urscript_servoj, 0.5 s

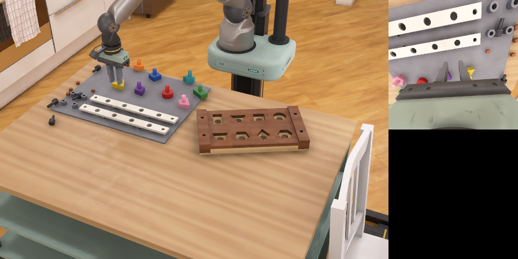R joints 26 36 -6 92 4 52 -28, 525 -280 99, -1 0 -100, -9 -100 1, 25. Torso joints 480. Camera 1871 695 1098, -72 -35 -60, -43 90 -1
servoj([0.4503, 0.6334, -0.0984, 1.6036, 0.0628, 0.9133, -0.4821])
rq_move(197)
set_torso([0.480])

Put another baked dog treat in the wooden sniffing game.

servoj([0.5951, 0.7834, -0.1258, 1.3980, 0.0969, 0.9680, -0.5350])
